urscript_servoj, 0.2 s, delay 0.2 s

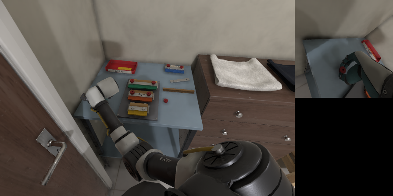R joints 33 -5 81 -11 -76 11, 612 -217 29, 0 0 -100, 98 -18 0, 18, tips 15 31 124, 24 63 125, 6 64 125, -10 41 58, -21 40 53. Torso joints 358. Base. Head -39 44. Camera 70 -55 611, 53 -45 -72, -63 -77 2
servoj([0.5738, -0.0786, 1.4131, -0.1945, -1.3185, 0.1865])
rq_move(208)
set_thumb([0.015, 0.031, 0.124])
set_index([0.024, 0.063, 0.125])
set_middle([0.006, 0.064, 0.125])
set_ring([-0.010, 0.041, 0.058])
set_little([-0.021, 0.040, 0.053])
set_torso([0.358])
set_base([0.000, 0.000, 0.0000])
set_head([-0.6883, 0.7714])

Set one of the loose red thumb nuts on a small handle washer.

servoj([0.6059, -0.0444, 1.5387, -0.0954, -1.4679, 0.0751])
rq_move(246)
set_thumb([0.017, 0.048, 0.118])
set_index([0.022, 0.054, 0.122])
set_middle([0.006, 0.055, 0.122])
set_ring([-0.010, 0.041, 0.057])
set_little([-0.021, 0.041, 0.052])
set_base([0.000, 0.000, -0.0002])
set_head([-0.6862, 0.7719])
